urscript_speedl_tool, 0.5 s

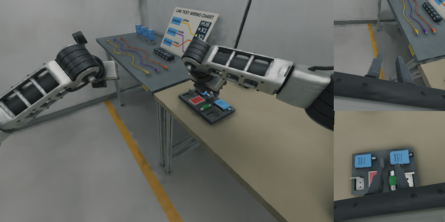R 174 304 446, 47 80 38, 64 -1 -77, 24. L -215 245 456, -14 58 81, 98 0 18, 30. Base. Head 10 42. Camera 393, 0 67 74, 100 0 0

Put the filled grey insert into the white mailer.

speedl(in_tool([0.027, -0.038, 0.032, -0.11, -0.03, 0.15]), a=5) # right
rq_move(199) # right
speedl(in_tool([0.000, 0.000, 0.000, 0.00, 0.00, 0.00]), a=5) # left
rq_move(186) # left
set_base([0.000, 0.000, 0.000])
set_head([0.00, 0.00])
